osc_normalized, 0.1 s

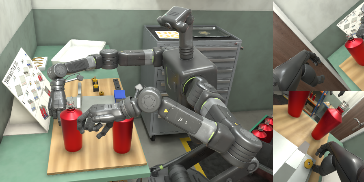R 629 38 52, -1 0 -100, 0 100 0, 31, tips 18 23 125, 24 69 125, 6 70 125, -10 40 66, -22 39 59. L 514 399 237, 41 -8 -91, -89 15 -42, 40, tips 15 -19 124, 24 -75 126, 7 -74 125, -10 -40 66, -21 -39 59. Base. Camera 536 1123 762, -19 -87 -46, -98 19 5

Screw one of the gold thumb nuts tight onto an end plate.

[-0.068, -0.011, 0.000, -0.002, 0.002, 0.016, 0.36, 0.000, 0.000, 0.000, 0.000, 0.000, 0.000, 0.000, 0.000, 0.000, 0.000, 0.000, 0.000, 0.000, 0.000, 0.000, 0.001, -0.005, 0.001, 0.000, 0.000, 0.000, 0.16, 0.000, 0.000, 0.000, 0.000, 0.000, 0.000, 0.000, 0.000, 0.000, 0.000, 0.000, 0.000, 0.000, 0.000, 0.000, 0.000, 0.000, 0.000]
